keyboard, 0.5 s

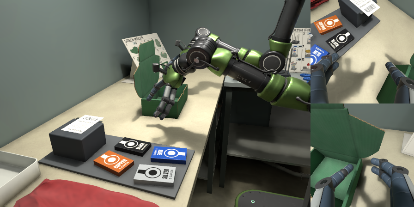R 56 259 1086, -78 63 -3, -5 -1 100, 40, tips 0 -29 146, 12 28 147, -12 28 147. L -15 287 710, -56 82 -8, -27 -9 96, 111, tips 0 65 146, 12 -63 147, -12 -63 147. Base. Camera 393, -2 37 93, 100 4 0

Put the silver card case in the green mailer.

R> d2 r15 w23 k3 q11 j14 x1 L> f8 s74 i5 q18 l6
